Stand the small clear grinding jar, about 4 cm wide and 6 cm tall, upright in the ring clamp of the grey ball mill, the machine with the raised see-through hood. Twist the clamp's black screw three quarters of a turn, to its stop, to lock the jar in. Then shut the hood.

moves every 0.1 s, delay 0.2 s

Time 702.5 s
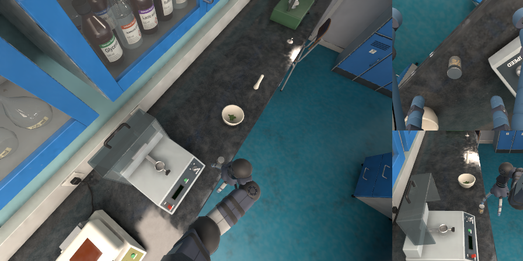C569 R542698263500600500419500559150t500414647i586500647m500586647r414500647e508627217

R486500510 B500483500
R486500510 B500483500
R486500509 B500483500
R487500510 B500483501
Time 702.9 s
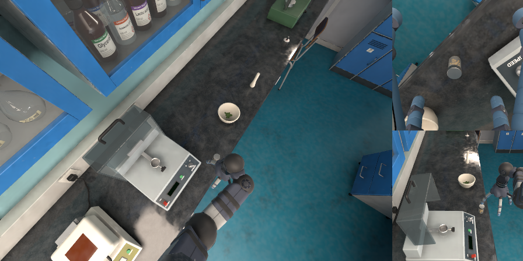C569 R536698268500600500419500559150t500414647i586500647m500586647r414500647e506627219

R487500510 B500483501
R486500510 B500484500
R487500510 B500484500
R487500509 B500483500
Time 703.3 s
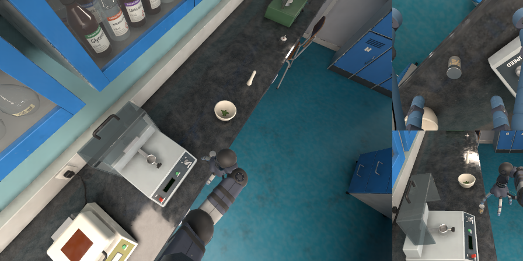C569 R530698272500600500419500559150t500414647i586500647m500586647r414500647e504627221

R487500509 B500483500
R487500509 B500484500
R487500509 B500485500
R488500509 B500485500
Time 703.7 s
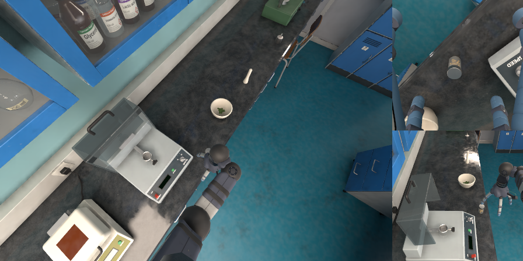C569 R524698276500600500419500559150t500414647i586500647m500586647r414500647e502626224

R488500509 B500485500
R488500508 B500485500
R489500508 B499486501
R489500508 B499486501
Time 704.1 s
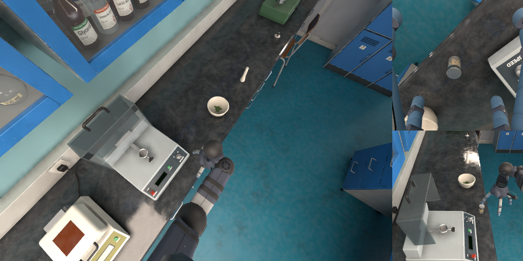C569 R518698280500600500419500559150t500414647i586500647m500586647r414500647e499626226

R489500508 B500487500
R490500508 B501487500
R490500508 B500488500
R491500506 B500488500
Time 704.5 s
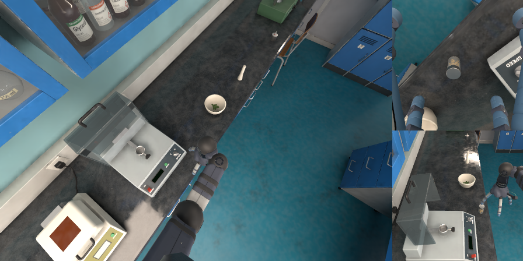C569 R513698284500600500419500559150t500414647i586500647m500586647r414500647e497626227

R490500506 B500489500
R492500506 B500489500
R491501506 B500490500
R493500505 B500491500
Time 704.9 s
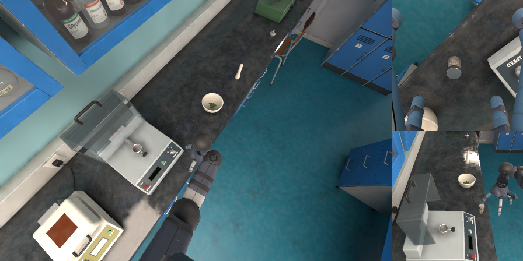C569 R509698287500600500419500559150t500414647i586500647m500586647r414500647e495626229

R492500506 B500491500
R494500505 B500491500
R494500504 B500492500
R495500504 B500494500
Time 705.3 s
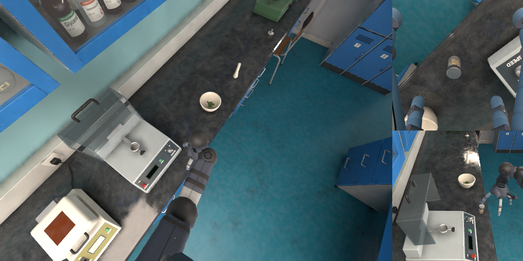C569 R506698290500600500419500559150t500414647i586500647m500586647r414500647e493626229

R495500503 B500494500
R495500503 B500494500
R497500503 B500495500
R497500502 B500496500
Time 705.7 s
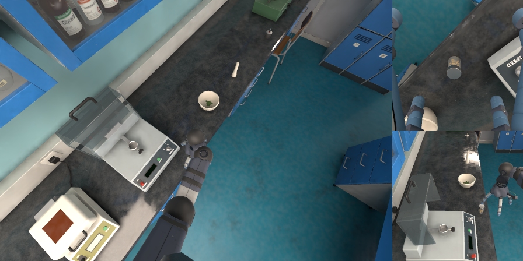C569 R503698291500600500419500559150t500414647i586500647m500586647r414500647e491627230

R497500502 B500497500
B500498500
R498500501 B500499501
hold
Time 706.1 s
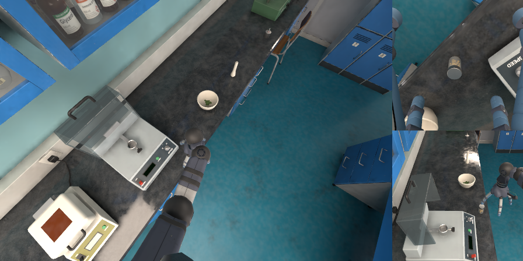C569 R502698293500600500419500559150t500414647i586500647m500586647r414500647e490627230

B500499500
hold
R500500500
hold
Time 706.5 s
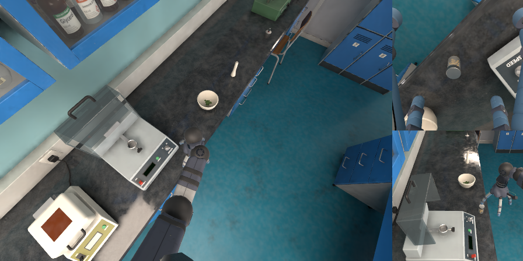C569 R501698293500600500419500559150t500414647i586500647m500586647r414500647e490627231

hold
R500500501500499500500t500501500
R500499502500497500500t500504501i494500502m500494502r506500502
R500498503501494500500t500516505i475500506m500475506r525500506
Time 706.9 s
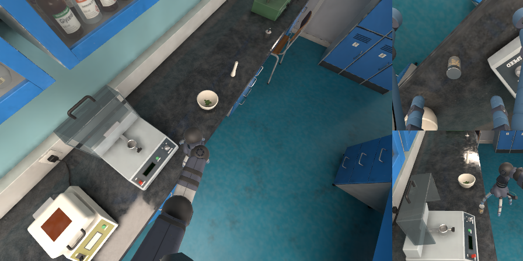C569 R501698293500600500419500559150t500414647i586500647m500586647r414500647e490627231

R500498505501491500500t500502500i498500500m500498500r502500500
R499497507501488499500t500502499i500500498m500500498r500500498
R499496508502486499500t500500497i504500496m500504496r496500496
R499496507502484499500t500507499i496500498m500496498r504500498
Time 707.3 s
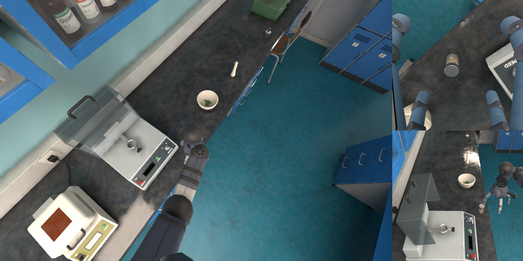C569 R501698294500600501414499551131t500424650i572500651m500572651r428500651e490626231

R500496509502483499500t500510499i492500499m500492499r508500499
R499496510502483499500t500511499i490500499m500490499r510500499
R499495509502484499500t500508499i490500499m500490499r510500499
R499495510502484498500t500505500i489500500m500489500r511500500
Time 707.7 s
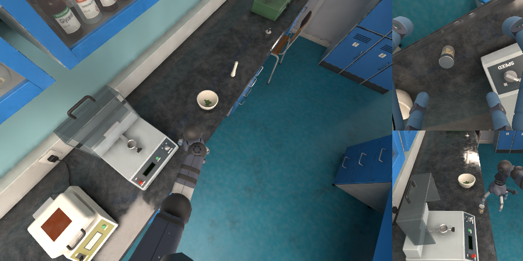C569 R501696298500600504404499529129t500428647i573500647m500573647r427500647e489626232

R499495511503483498500t500504500i489500500m500489500r511500500
R499495511503483498500t500505500i488500500m500488500r512500500
R500494512503484498500t500507500i488500500m500488500r512500500
R499494513503484497500t500508500i488500500m500488500r512500500
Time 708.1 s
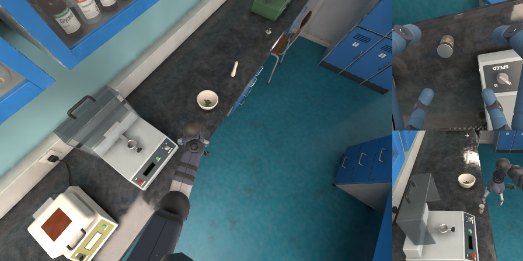C569 R501694303501600507400501503108t500436647i560500647m500560647r440500647e488625234

R499494513503483497500t500508500i494500500m500494500r506500500
R499493512503483497500t500508500i495500500m500495500r505500500
R499493513504484496500t500509500i496500500m500496500r504500500
R498494513504485496500t500505500
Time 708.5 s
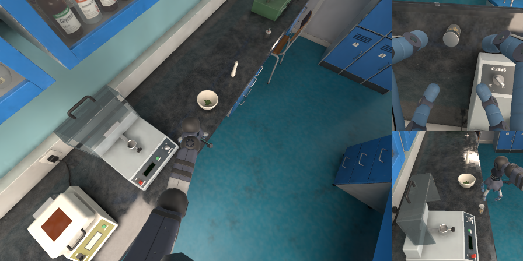C569 R500692309502599512403504478086t500445647i547500647m500547647r453500647e486624236

R499494512503486496500t500505500
R500495510502488497500t500502500i497500500m500497500r503500500
R499497507502490498500t500509498i487500497m500487497r513500497
R501498505502494498500t500502500i499500500m500499500r501500500
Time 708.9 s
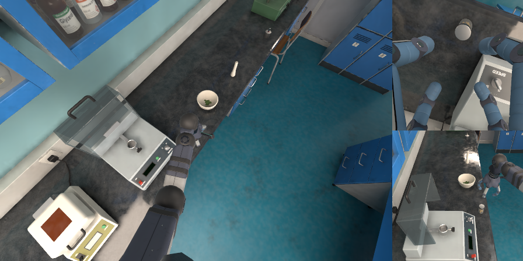C569 R500689315504598518411511456075t500453647i544500647m500544647r456500647e484623238

R500499503501496499500t500501500i502500500m500502500r498500500
Rt500498501
hold
hold
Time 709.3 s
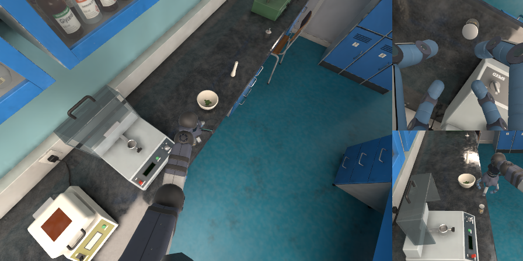C569 R500688317504598520417514446066t500458646i539500646m500540646r461500646e484622239

hold
R500501500
R500506500e499507500
R500514500e499515500
R500520500e499520500
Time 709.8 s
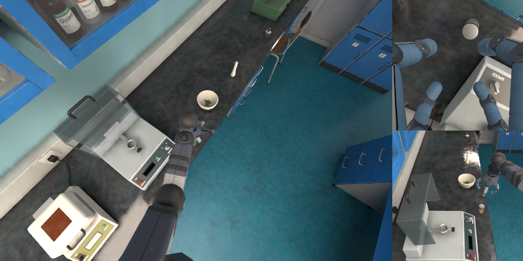C569 R500688317504598520417514446069t500457646i542500646m500542646r458500646e484622239

R500525500e499521501
R500526500e499521501
R500522500e499520500
R500519501e499520500
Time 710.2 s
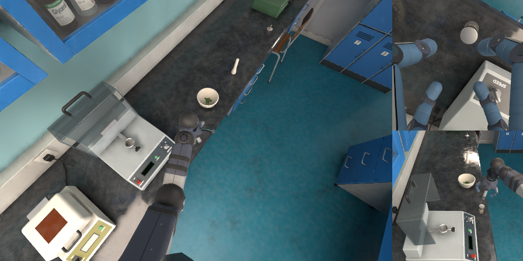C569 R500689317504598520417514446069t500457647i542500646m500542646r458500646e484622239

R500520500e499520500
R500520500e499520500
R500519500e499520500
R500520500e499520500
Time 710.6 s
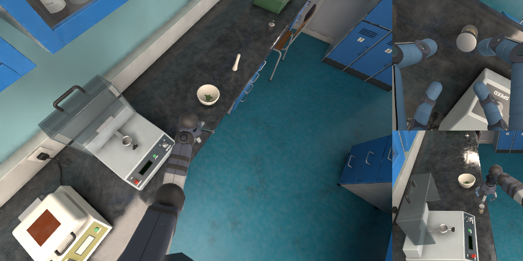C569 R500689317504598520417515446069t500457646i542500646m500542646r458500646e484622239

R500520500e499520500
R500517500e499520500
R500512500e499520500
R500506500
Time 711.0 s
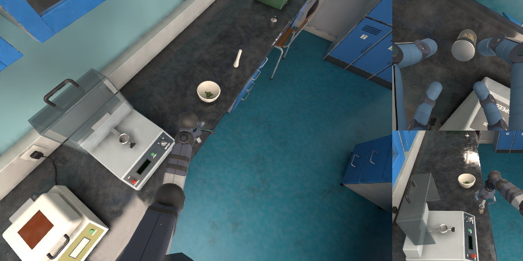C569 R500689317504598520417515446069t500457646i542500646m500542646r458500646e484622239

hold
hold
hold
hold
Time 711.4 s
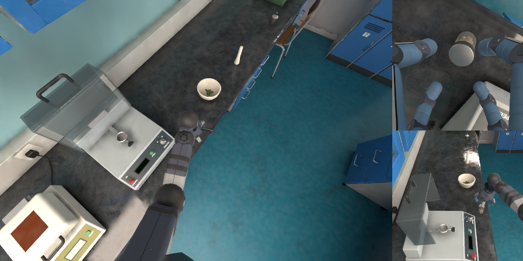C569 R500687317504598520417515446069t500457647i542500646m500542646r458500646e484622239

R500503500t500501500
R500506501t500504499i495500499m500495499r505500499
R500509501t500501500i499500500m500499500r501500500
R500512502t500504500i496500500m500496500r504500500
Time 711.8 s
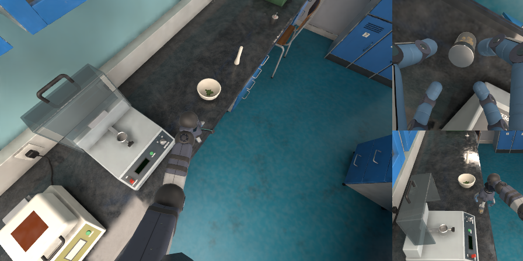C569 R500689317504598520417514446069t500457646i542500646m500542646r458500646e484622239

R500516501t500503500i496500500m500496500r504500500
R500517501t500512497i482500496m500482496r518500496
R500515500t500501501i499500501m500499501r501500501
R500512500t500502501i500500501m500500501r500500501
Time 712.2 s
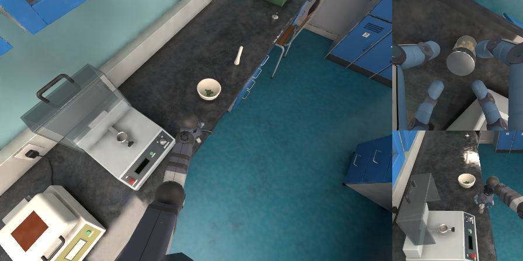C569 R500694318504598520417514446060t500462646i538500646m500538646r462500646e484621240

R500508500t500502500i498500500m500498500r502500500
R500505501t500501501i501500501m500501501r499500501
Rt500499500
Rt500498501
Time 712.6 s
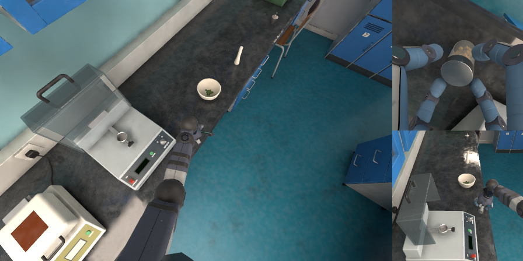C569 R500699318504598520417514446050t500467646i532500646m500532646r468500646e485620242

R500500499t500499500i502500500m500502500r498500500
Rt500504500i496500500m500496500r504500500
Rt500505500i495500500m500495500r505500500
Rt500505500
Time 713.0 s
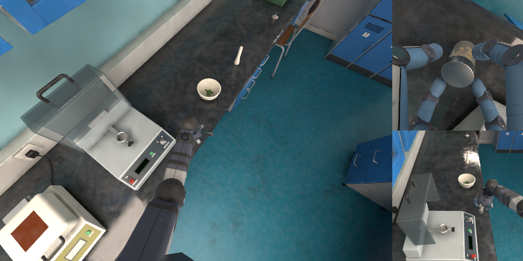C569 R500699318504598520417514446053t500465647i534500647m500534647r466500647e485620242

Rt500505500i495500500m500495500r505500500
Rt500505500i495500500m500495500r505500500
Rt500504499i494500498m500494498r506500498
Rt500512495i482500492m500482492r518500492
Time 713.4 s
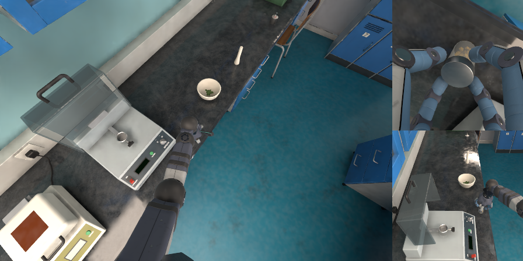C569 R500699318504598520417514446041t500471647i529500647m500529647r471500647e485620242

Rt500512494i481500491m500480491r519500491
Rm500482492
Rt500513494i479501490m500479491r520500491
Rt500515493i476501488m500477489r523500489
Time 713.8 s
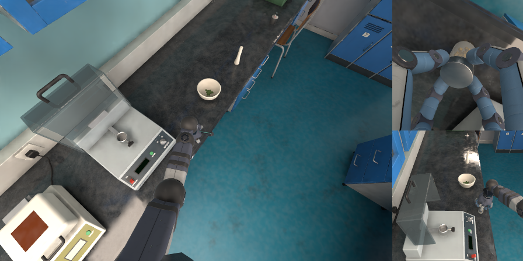C569 R500700318504598520417514446034t500475646i526499646m500525646r475500645e485620242

Rt500516492i474501487m499475487r524500488
hold
R500498500t500517492m499474487r525499487
R500493500i473501486e499494500
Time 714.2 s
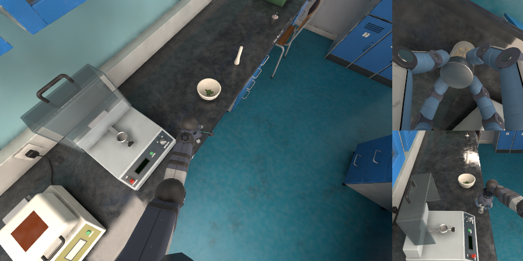C569 R500699318504598520417514446034t500475645i525499646m500525645r475500645e485620242

R500486500e499485500
R500478501e499480500
R500474500e499481498
R500475500e499481498
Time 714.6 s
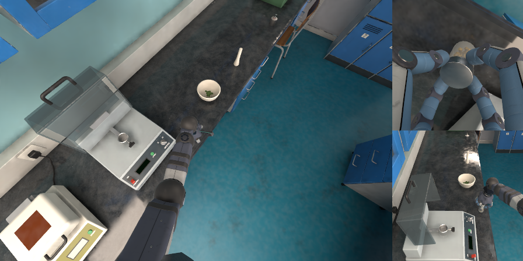C569 R500699318504598520417514446034t500475645i525499645m500525645r475500645e485621242

R500479500e499480500
R500481501e500480501
R500481500e499481500
R500480500i474502487e499481500
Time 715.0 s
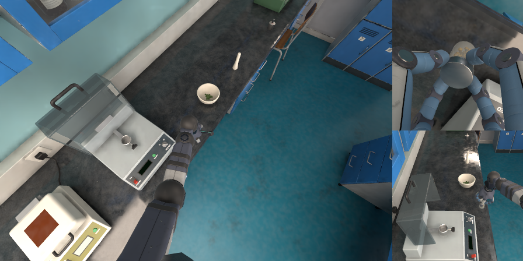C569 R500698318504598520417514446034t500475645i525499645m500525645r475500645e484622241

R500481500e499480500
R500481500e500480500
R500482500e500480501
R501487500e500479502
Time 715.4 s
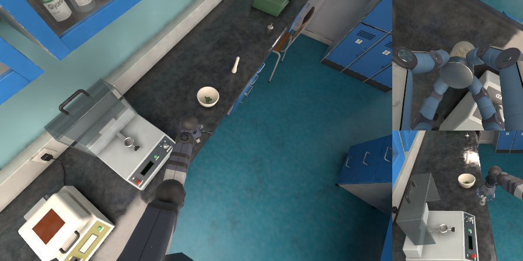C569 R500698318504598520417515446034t500475645i525500646m500525645r475500645e484622241

R500494500e500487502
hold
hold
hold
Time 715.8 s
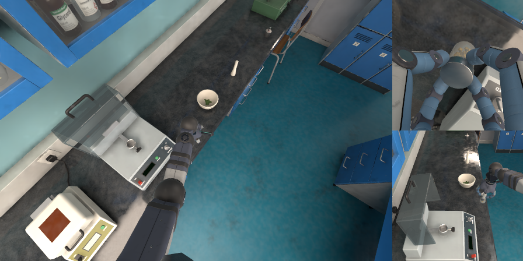C569 R500700318504598520417515446034t500475645i525500646m500525645r475500645e485620242

hold
R500496500
R499493500
R493491499500498500500
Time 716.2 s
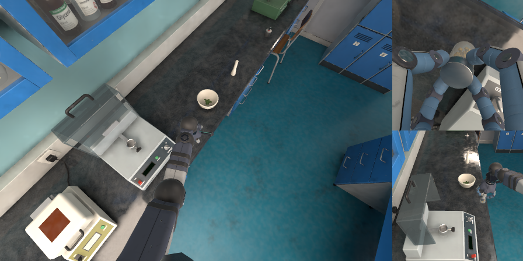C569 R500699318504598520417514446034t500475645i525500646m500525645r475500645e485620242

R485491498500496500500
R474492497500494500500
R464493495500492500500
R455496494500490500500
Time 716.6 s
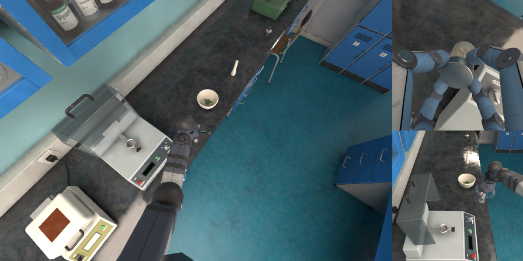C569 R495696317503598521419515443034t500475645i525500646m500525645r475500645e483622240

R450499493500489500500
R449498493500489500500
R450495493500488500500
R450492493500488500500
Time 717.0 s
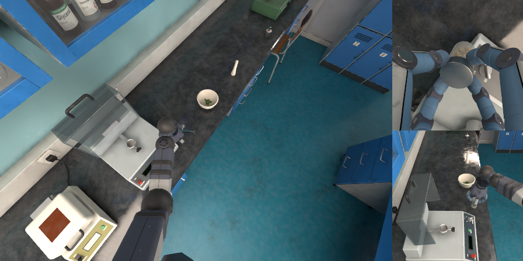C569 R475694315500598521429515431034t500475645i525500646m500525645r475500645e475625235

R450490493500488500500
R450488493500488501500
R451487493499489501500
R452488494499489500500
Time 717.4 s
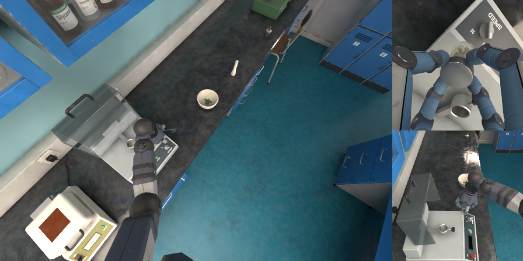C569 R452690312497598521443515419034t500475645i525500646m500525645r475500645e467627233

R453490495500489500500
R456494493500490500500
R458497494500491500500
R464499495500493500500
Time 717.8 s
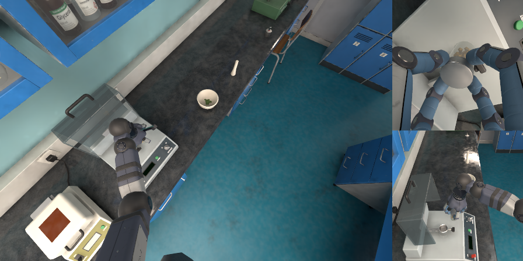C569 R431686309493598519458515411034t500475645i525500646m500525645r475500645e460625234

R471500496500494500500
R480501497500496500500
R487500499500497500500
R494499499
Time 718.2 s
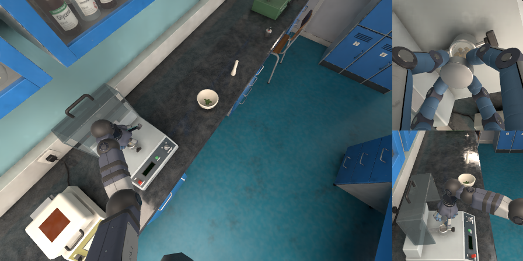C569 R417685307491598518468515407034t500475645i525500646m500525645r475500645e452622235

hold
hold
hold
R500501500
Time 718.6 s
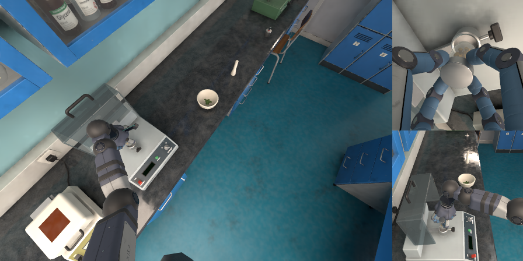C569 R414685307491598518469514406034t500475645i525500646m500525645r475500645e450621236

R500502500
R500504500
R500506501
R500509500
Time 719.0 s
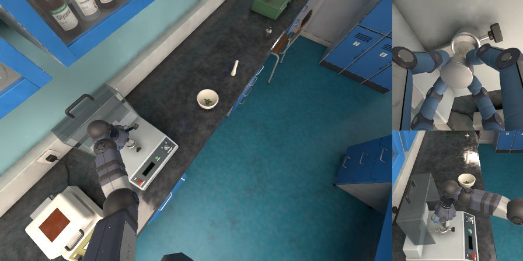C569 R414686307491598518469514406034t500475645i525500646m500525645r475500645e451621236

R500511500
R499513500
R499514501
R500514500
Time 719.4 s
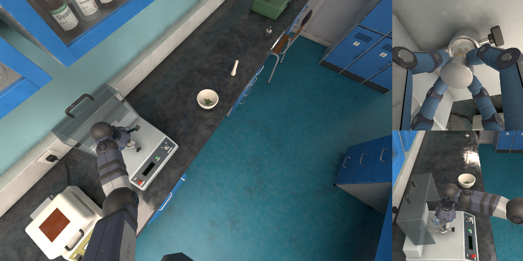C569 R414691307491598518469514406034t500475645i525500646m500525645r475500645e450621236

R501512500
R500510500
R500508500
R500505500
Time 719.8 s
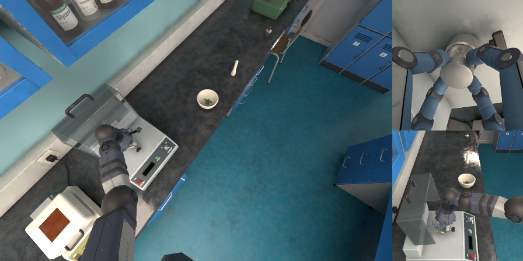C569 R414697307491598518469514406034t500475645i525500646m500525645r475500645e450620237

R500502500
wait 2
Rt500509497i486501495m500487495r513500495
Rt500501500i499500500m500499500r501500500
Rt500499500i501500500m500501500r499500500
hold
R500502499t500499499i500500499m500500499r500500499
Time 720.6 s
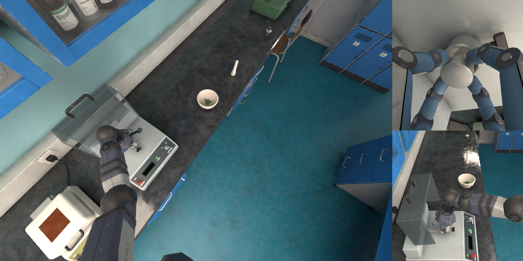C569 R414698307491598518469515406036t500474646i526500646m500526646r474500646e449619238

Ri501500500m500501500r499500500
Rt500495500i505500500m500505500r495500500
Rt500493501i506500501m500507501r493500501
hold
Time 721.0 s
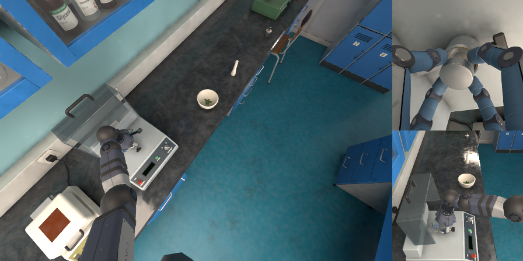C569 R414699307491598518469514406038t500473645i527500646m500527646r473500645e449619238

Rt500497501
hold
Ri501500500
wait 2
R501497500501500501500
R501494499502500501500
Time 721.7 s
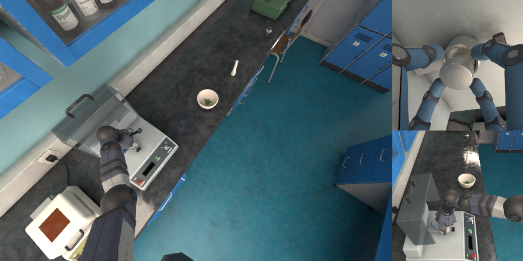C569 R414699307491598518469514406051t500466646i533500647m500534646r466500646e449619238

R504491497504501502500
R506488496506501503500t500501500i499500500m500499500r501500500
R511489492508501504500t500503499i495500499m500495499r504500499
R514490489511501506500t500501500i499500500m500499500r501500500
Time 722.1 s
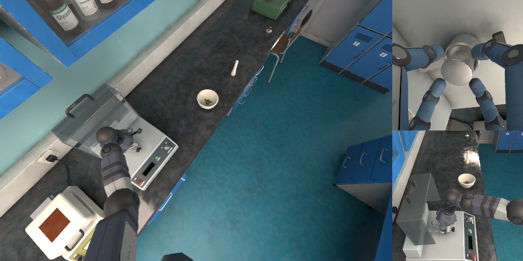C569 R414696306489597522468517407051t500466646i533500647m500534646r466500646e452623234

R518494486514501507500t500501500i498500500m500498500r502500500
R519497486515501508500t500507498i490500497m500490497r510500497
R517501488514498508500t500501500i499500500m500499500r500500501
R514505490513495507500t500503501i498500501m500498501r502500501
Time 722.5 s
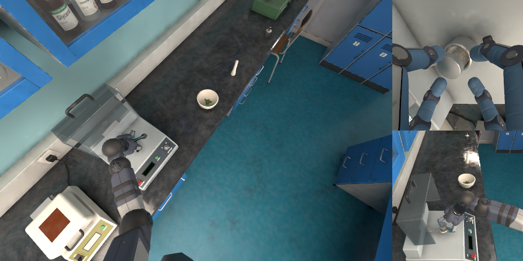C569 R420691302482591537465529411047t500468646i531500646m500531646r468500646e461632219

R511508492512491507500t500503500i495500499m500495499r504500499
R508510494510488507500t500511496i484500494m500484494r516500494
R507512496509487508500t500501500i499500500m500499500r501500500
R507512496508487509500t500501500i499500500m500499500r501500500
